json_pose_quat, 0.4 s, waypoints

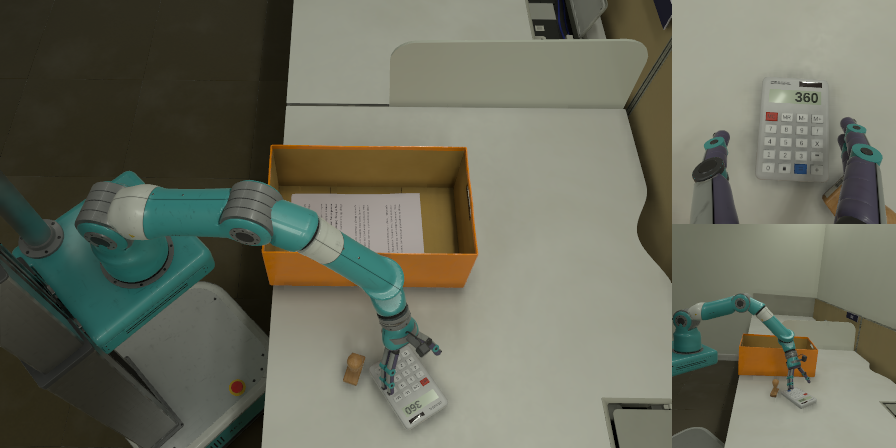R 308 -536 63, -12 -55 -83, -99 14 5, 106, tips 0 -64 122, 10 62 123, -10 62 123. Camera -31 -682 1247, 34 35 -87, 72 -70 -1
{"arm": {"position": [0.308, -0.536, 0.063], "rotation": [0.236, 0.633, -0.717, 0.173], "gripper": 0.106, "thumb": [0.000, -0.064, 0.122], "index": [0.010, 0.062, 0.123], "middle": [-0.010, 0.062, 0.123]}}

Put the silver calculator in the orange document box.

{"arm": {"position": [0.297, -0.536, 0.064], "rotation": [0.234, 0.601, -0.747, 0.164], "thumb": [0.000, -0.063, 0.122]}}
